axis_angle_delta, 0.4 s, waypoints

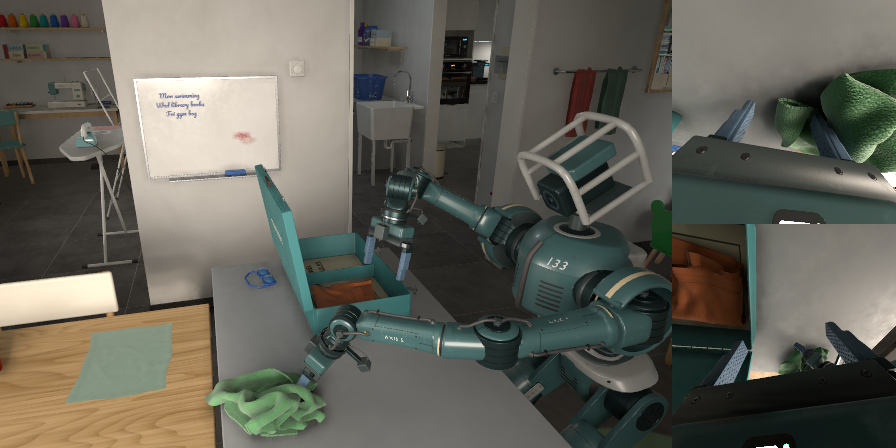R 458 -153 1003, 20 9 -98, -40 92 0, 110. L 684 -22 803, 34 -32 -88, 70 71 1, 78. Base. Camera 857 884 1550, -24 -90 -36, -97 26 0

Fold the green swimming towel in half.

right position: -0.5 -0.6 0.1; rotation: -0.64 0.24 0.73 0.8
left position: -0.1 0.0 -0.2
base: 0.0 0.0 0.0
